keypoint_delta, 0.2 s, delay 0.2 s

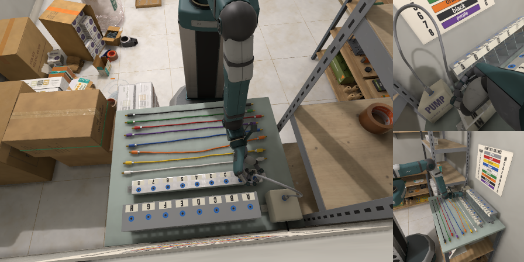R 200 765 173, 74 29 -61, -64 0 -77, 0, tips 19 37 107, 20 53 108, 7 45 63. Base. Camera 827, -3 90 44, 100 3 0

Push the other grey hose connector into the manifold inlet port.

R500495500500500500500500500t500514492i502487492m500499501 B500500500
